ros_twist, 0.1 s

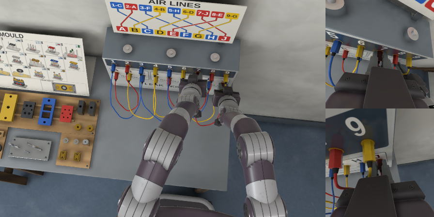R 629 -88 169, 72 5 -69, 1 -100 -6, 15. L 629 23 255, 72 -14 -68, 0 -98 20, 15. Base. Camera 137 97 1487, 28 3 -96, 11 -99 0

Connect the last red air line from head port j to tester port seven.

right_twist: {linear: {x: -0.018, y: -0.003, z: 0.010}, angular: {x: 0.00, y: 0.00, z: 0.00}}
right_gripper: {position: 0.027}
left_twist: {linear: {x: -0.029, y: 0.006, z: 0.000}, angular: {x: 0.00, y: 0.00, z: 0.00}}
left_gripper: {position: 0.027}
cmd_vel: {linear: {x: -0.004, y: 0.001}, angular: {z: 0.00}}
